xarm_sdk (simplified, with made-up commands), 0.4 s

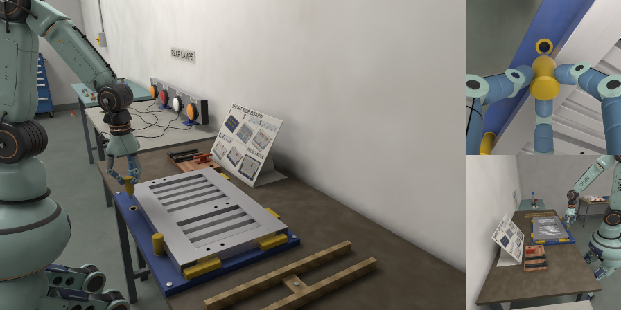R 183 -214 898, 1 0 -100, 97 -24 1, 22, tips 0 -18 147, 17 10 146, -16 10 146. Base. Camera -241 -1129 1347, 64 68 -37, 72 -69 -1
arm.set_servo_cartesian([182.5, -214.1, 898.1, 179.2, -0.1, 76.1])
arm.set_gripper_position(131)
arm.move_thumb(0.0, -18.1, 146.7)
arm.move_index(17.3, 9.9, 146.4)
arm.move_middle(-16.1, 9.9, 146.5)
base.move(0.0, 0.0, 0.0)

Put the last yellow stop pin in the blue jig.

arm.set_servo_cartesian([182.9, -214.1, 882.0, 179.2, 0.1, 76.1])
arm.set_gripper_position(43)
arm.move_thumb(0.0, -4.2, 140.2)
arm.move_index(1.2, -0.8, 137.4)
arm.move_middle(-0.3, 0.7, 137.5)
base.move(0.1, -0.1, 0.0)
